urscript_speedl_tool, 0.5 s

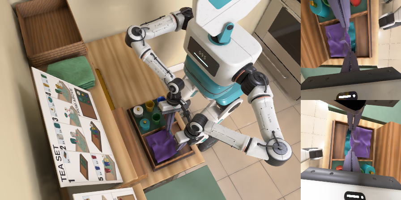R 121 1146 488, -7 92 -40, -92 -22 -32, 3. L 167 1150 381, -21 97 -9, 89 23 39, 3. Base. Camera 1230, 2 87 49, 100 -3 0

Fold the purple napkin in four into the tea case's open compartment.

speedl(in_tool([-0.012, -0.041, 0.025, -0.11, 0.00, 0.00]), a=5) # right
rq_move(255) # right
speedl(in_tool([0.001, 0.041, 0.026, 0.09, 0.00, 0.00]), a=5) # left
rq_move(250) # left
set_base([0.000, 0.000, 0.000])
